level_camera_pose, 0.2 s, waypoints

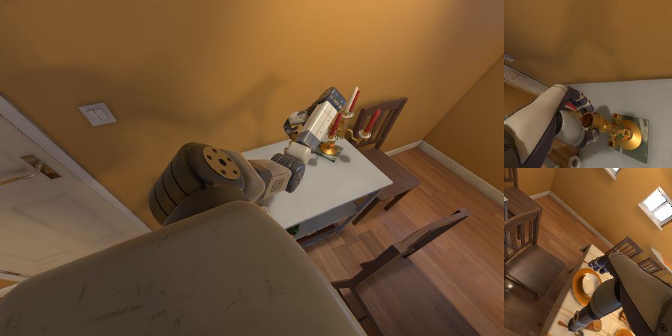R 557 279 -260, 0 100 0, 92 0 40, 96, tips 15 -12 123, 21 106 124, 4 106 125, -13 107 122, -28 104 102. L 195 528 649, 0 100 0, 88 0 -48, 31, tips 15 -24 125, 23 -70 126, 6 -69 125, -10 -40 66, -21 -39 59. Base. Head 66 50. Camera 1600, 0 77 64, 100 0 0
R639570185500600500592500540096t500500500i500500500m500500500r500500500l500500500 L549632412500600500588500452031t500500500i500500500m500500500r500500500l500500500 B500500500 E500500

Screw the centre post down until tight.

L549632412500600500587500451021t500494500i500505500m500505500r500498498l501500499
